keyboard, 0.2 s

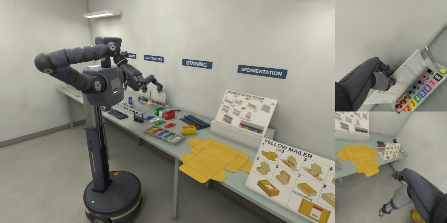R -168 244 968, 0 100 0, 97 0 -26, 96, tips 15 -12 123, 21 106 124, 4 106 125, -13 107 122, -28 104 102. L -85 597 2222, -2 99 14, -84 6 -53, 0, tips 16 -39 124, 22 -54 126, 4 -51 124, -12 -48 121, -27 -50 109. Base. Camera 777, 1 36 93, 100 -2 0

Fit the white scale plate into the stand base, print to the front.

L> d3 f2 q1
